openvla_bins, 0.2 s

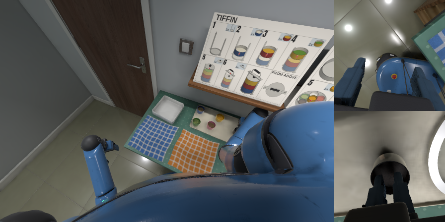R 522 137 857, 0 56 83, 91 34 -23, 15. L -348 241 739, -4 43 90, 96 -23 15, 70. Base. Camera 852, 0 -56 -83

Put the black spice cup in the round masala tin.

128 135 138 127 127 129 82 128 128 128 128 128 128 190 128 128 128
